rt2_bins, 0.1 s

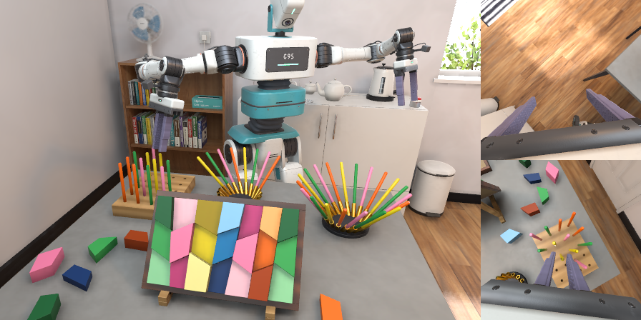R 316 -580 204, 9 -24 -97, -94 -35 0, 28. L 387 451 291, 24 9 -97, 34 -94 0, 128. Base. Camera 1362 -763 598, -84 38 -39, 41 91 1

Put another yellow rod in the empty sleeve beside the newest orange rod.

0 126 128 123 128 128 127 200 128 128 128 128 128 128 0 128 128 128
